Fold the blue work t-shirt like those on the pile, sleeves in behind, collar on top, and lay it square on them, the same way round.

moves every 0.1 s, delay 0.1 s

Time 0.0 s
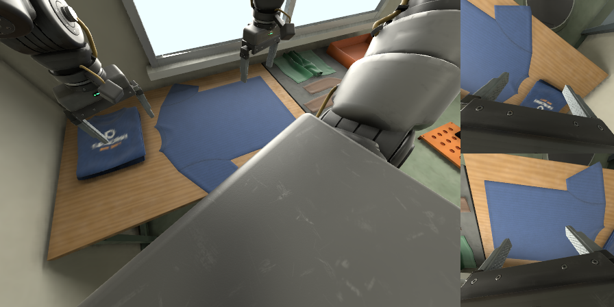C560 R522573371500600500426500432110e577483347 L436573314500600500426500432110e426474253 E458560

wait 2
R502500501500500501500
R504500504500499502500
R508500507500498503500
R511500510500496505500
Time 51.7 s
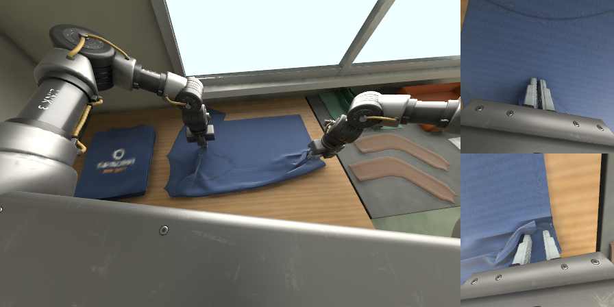C560 R592649333499600505599500514024e635548298 L470649348499600505599500513005e420545339 E506560

R500502499496500499500
R500501499496500500500
R501502497
R501501495499500500500
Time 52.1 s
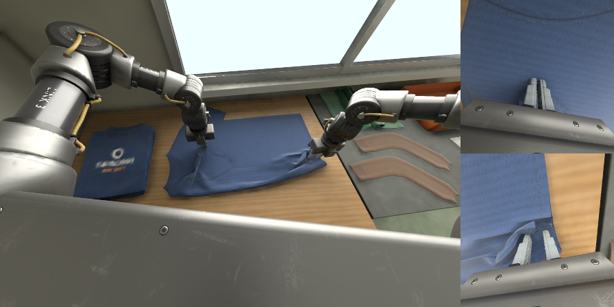C560 R593648333500600500599500514024e633546300 L470647348500600505599500513005e420544339 E506560

R501501492
R501501489
R502501487
R502501486
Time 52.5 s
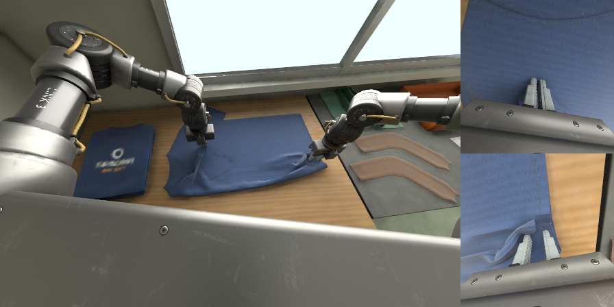C560 R593648330500600500599500514024e634546300 L470647348499600505599500513005e420544339 E506560

R502501486
R502501485
R502501485
R502501486
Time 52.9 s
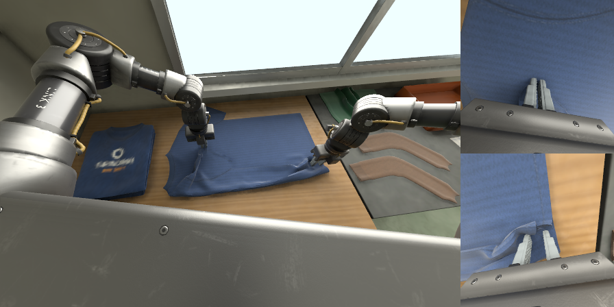C560 R594648324500600500599500514024e637546297 L470647348499600505599500513005e420544339 E506560

R502501488
R502501489
R501501492
R501501494
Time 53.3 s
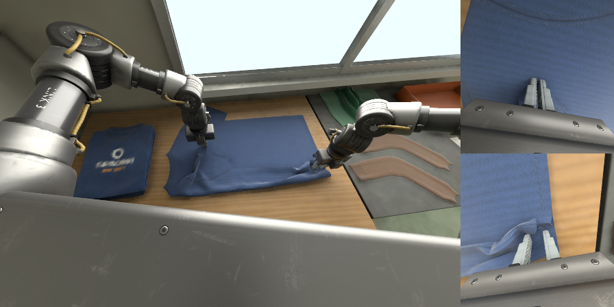C560 R594648320500600500599500513024e639546294 L470647348499600505599500513005e420544339 E506560

hold
hold
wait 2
R500497499500502500500 L500497501
R500493500500503500500 L500494501
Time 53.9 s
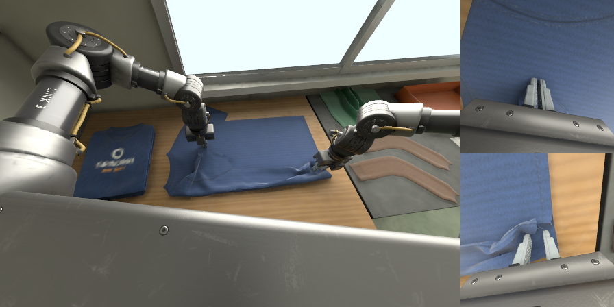C560 R594648319500600500599500514024e639546293 L470647348499600505599500513005e420544339 E506560

R501488501500505500500 L500490502501500500500
R501485501500507500500 L500487502503500501507
R501484501500509500500 L499486504503500501500
R500486501500510500500 L499487504503500501500
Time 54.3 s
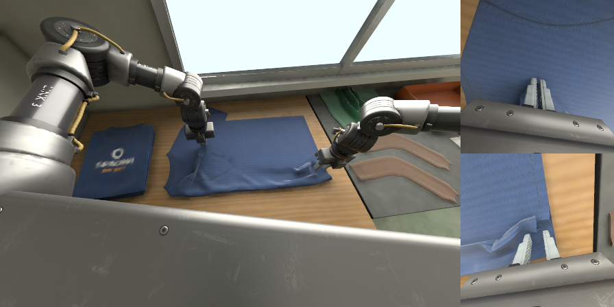C560 R595644319500600500600500507024e640544293 L470644348499600507599500513005e419542339 E506560

R500489502500511500500 L499489505503500500500
R500492502500511500500 L500491506504500500505
R500494502500512500500 L499491507505500500500
R500495502500513500505 L499491508505500501500
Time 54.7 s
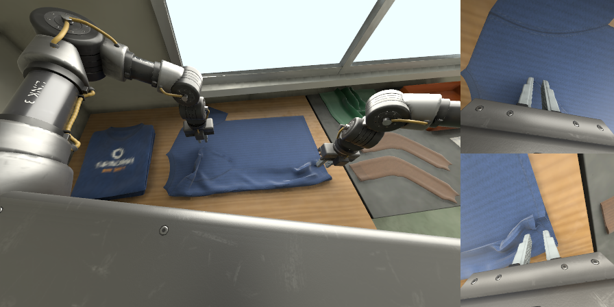C560 R595640320500600500600500495024e641542292 L470640350499599511599500513017e419538339 E506560

R501495502500515500500 L499491510505500501500
R501495502500516500500 L500492512505500501507
R501495502500518500500 L499492513506500501500
R500495502500518500500 L499492513507500501503
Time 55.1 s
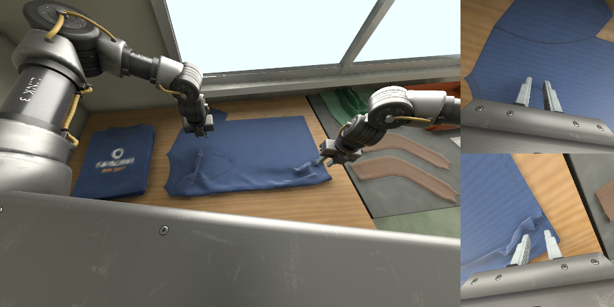C560 R595638321500600500597500474029e641541292 L469636354498598518599500513024e419536339 E506560

R500496503500519500500e498494502 L499492514507500501500
R500496503500519500505e498495502 L499491515507500501504
R500496503500520500500 L499492516507500501500
R500496503499520500500 L499492516507500501503
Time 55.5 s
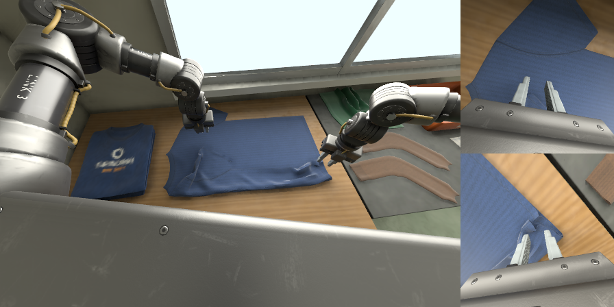C560 R595636322500600500587500451029e640540292 L469633359496596527599500513031e420534339 E506560

R500496503499521500500 L499493517507500501500
R500496503500521500503 L499492517508500501500
R500497503500521500500 L499493517508500501500
R500497502500520500500 L499493516507500501507
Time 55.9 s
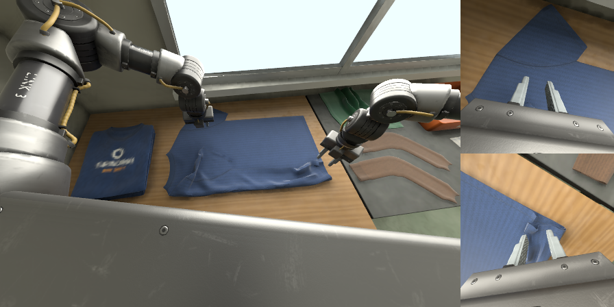C560 R595635323500600500570500429037e640540292 L469630366495593536599500513034e421533339 E506560

R500497502500519500500 L499493516507500501500e504496500
R500497503500518500500 L500494516507500501500e504496500
R500498503500518500500 L500494515507500501500e504496500
R500498502500517500505 L499495514506500500505e502498500
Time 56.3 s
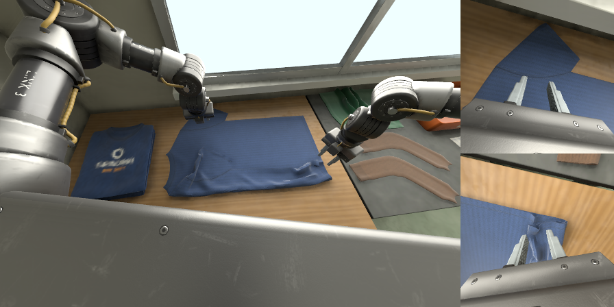C560 R595634324500600500549500413037e640540292 L468628372494589544599500513041e423531339 E506560

R500498502500516500500 L499495513506500500500
R500498502500514500500 L499496512505500500500
R500498502500513500500 L500496511505500501500
R500499501500511500500 L499497510504500501500
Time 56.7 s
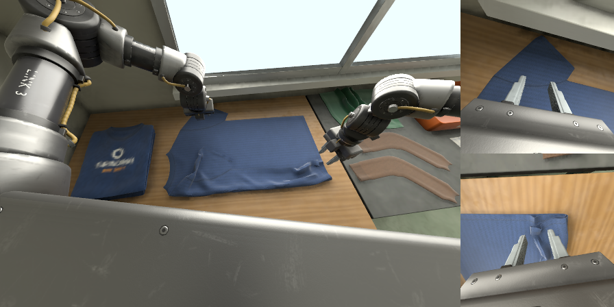C560 R595633325500600500529500404042e640540292 L468626377493586551599500513046e423530339 E506560

R500499501500509500500 L500497508503500501500
R500499501500508500500 L499498506503500500504
R499499501500506500500 L500498504
L499499503
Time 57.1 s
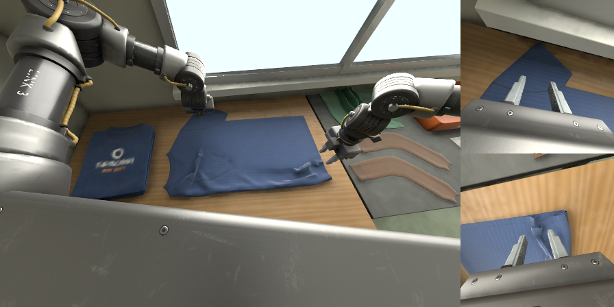C560 R595632325500600500517500401042e640540292 L468625381492583555599500513046e424530339 E506560

R500500500500501500500 L500499502
hold
R500500500
hold
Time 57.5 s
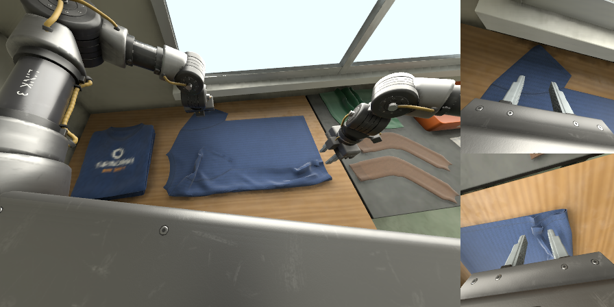C560 R595632325500600500514500401042e640540292 L468624381493583556599500513050e424531339 E506560

hold
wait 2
R500500501
R500500503500498499500 L500501500
R499500506500496499500 L500501501501500500500
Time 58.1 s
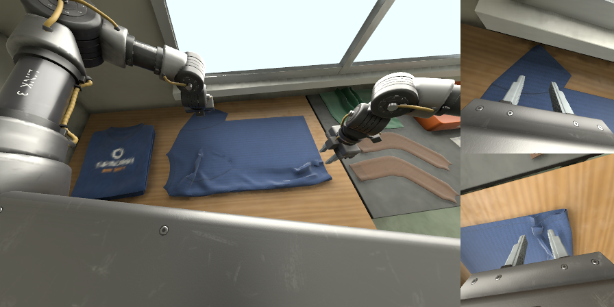C560 R595632326500600500514500401042e640540292 L468624381493583556599500513050e424531339 E506560

R499500508500494499500 L499502502
R499500511500492499500e493496508 L499502503
R499501513500490499500e491495510 L499503504
R498501516501487499500 L500503505
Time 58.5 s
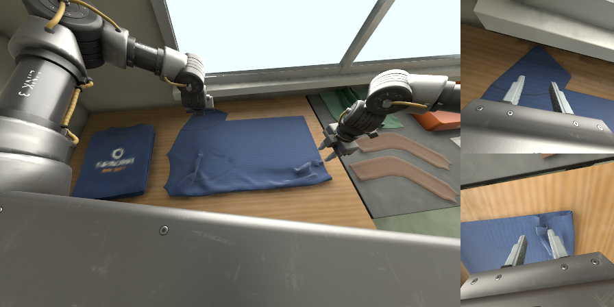C560 R595632329501600500522500403042e638539295 L468625382493582556599500513050e424531339 E506560

R497501518501486499500 L500503505501500500500
R497501520501485499500 L500504505
R497501522501484498500 L500504506
R497502524501482498500 L499505507501500501500
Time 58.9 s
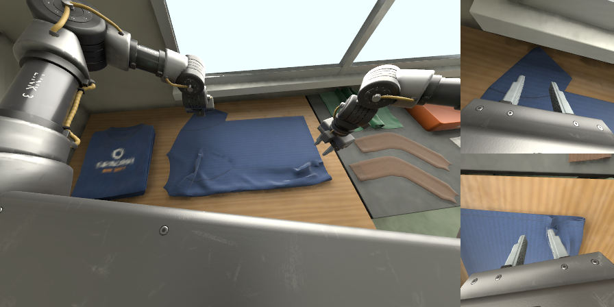C560 R594633336502600501540500408042e634539299 L468627384493582557599500513050e424533339 E506560

R497502525501481498500 L499505507
R497502527501481498500 L499506507501500500500
R497502527501480498500 L500506508502500500500
R497502528502480499500 L499506508
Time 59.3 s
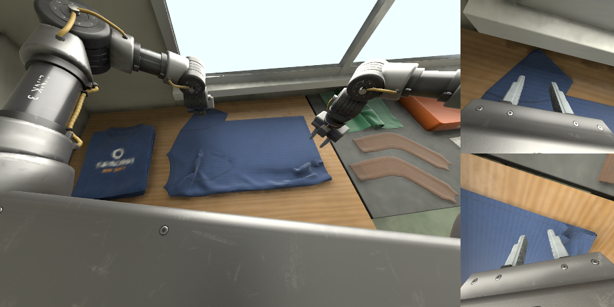C560 R593634346504600503562500421042e629539304 L467629387492581558599500513050e424535340 E506560

R496502528502479499500 L499506508
R497503529502479499500 L499506509501500500500
R496503529502479498504 L500507509
R497503530502480499500 L499507509501500500500
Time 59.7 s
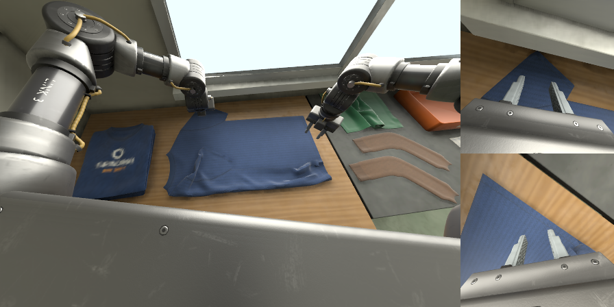C560 R591635357505600506581500442042e622539309 L467631390492580559599500514050e425537340 E506560

R496502530503480499500e482498512 L499507509501500500500
R497503529503480499500 L499507509502500500500
R496503528503480499500 L500507508
R497503526502481499500 L500507508
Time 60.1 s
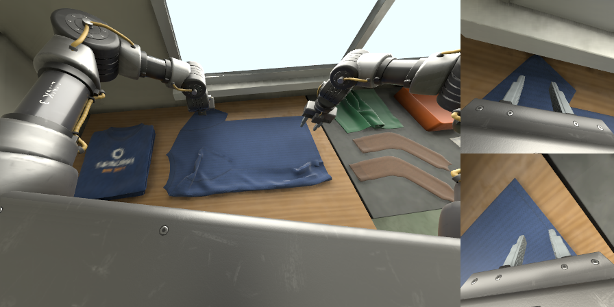C560 R590636368504599510594500465046e616539314 L467634394492579561599500514050e425540340 E506560

R497503525502483500500 L500507509501500500500
R497503525502484500500 L499507509e498511500
R498504524502485500500 L499507509501500500500e495515501
R498504521502486500500 L498507508501500500500
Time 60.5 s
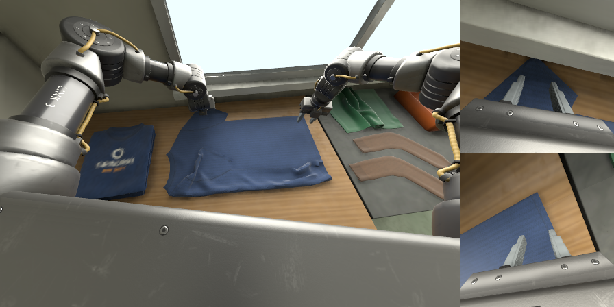C560 R589638378501599513599500488046e609540318 L467637397492579561599500514050e426543340 E506560

R497504519501488500500 L499506508
R498504517501490500500 L500506507
R499504516501492500500 L501506507
R499504513501494500500 L500507507
